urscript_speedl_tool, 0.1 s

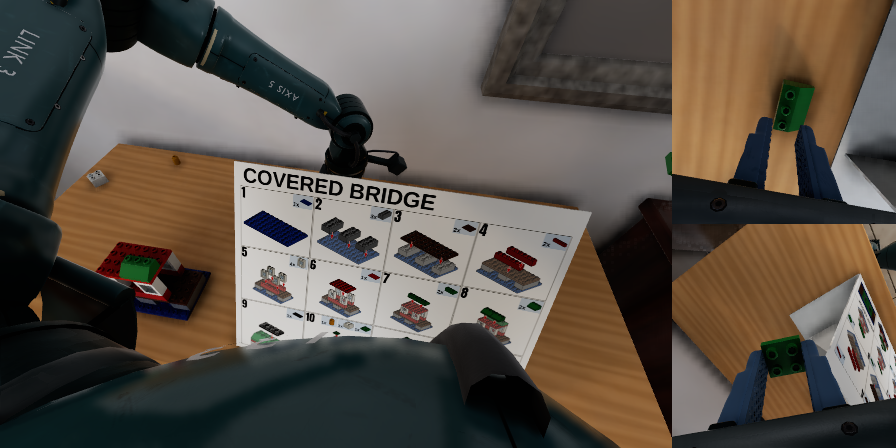R 342 180 228, 0 100 1, -52 1 -86, 31. L 16 453 395, -1 100 -1, -24 -1 -97, 21. Base. Head 22 50. Camera 513, 0 77 64, 100 0 0

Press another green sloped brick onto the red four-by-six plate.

speedl(in_tool([0.000, 0.000, 0.000, 0.00, 0.00, 0.00]), a=5) # right
rq_move(255) # right
speedl(in_tool([0.004, -0.006, 0.087, 0.06, -0.03, -0.03]), a=5) # left
rq_move(254) # left
set_base([0.000, 0.000, 0.00])
set_head([0.00, 0.00])
